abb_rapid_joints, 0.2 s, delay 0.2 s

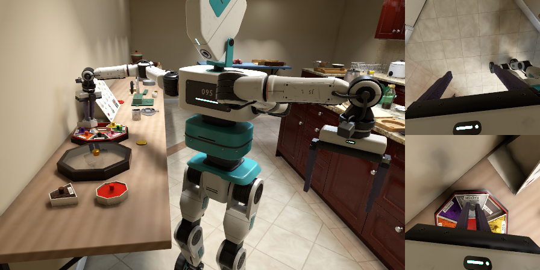R joints 81 117 -89 72 -93 77 -128, 120 -806 94, -2 -21 -98, -99 11 0, 18. L joints 106 -11 83 105 72 95 83, 330 500 220, 0 0 -100, 0 -100 0, 128. Torso joints 390. Base. Camera 977 512 587, -78 -50 -37, -55 84 4
T_ROB_R: MoveAbsJ [81.2,117.0,-89.3,72.0,-93.3,76.8,-127.7], vmax, fine, tool0;
T_ROB_R: g_MoveTo 17.5;
T_ROB_L: MoveAbsJ [106.3,-10.9,82.6,105.5,71.7,95.5,83.5], vmax, fine, tool0;
T_ROB_L: g_MoveTo 128.0;
Set_torso [390.4];
Set_base [0.0,0.0,0.0];

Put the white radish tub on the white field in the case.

T_ROB_R: MoveAbsJ [83.9,115.5,-95.8,70.6,-93.2,72.6,-127.3], vmax, fine, tool0;
T_ROB_R: g_MoveTo 11.6;
T_ROB_L: MoveAbsJ [106.2,-10.9,82.7,105.6,71.8,95.4,83.4], vmax, fine, tool0;
Set_torso [392.0];
Set_base [-0.3,0.0,0.0];
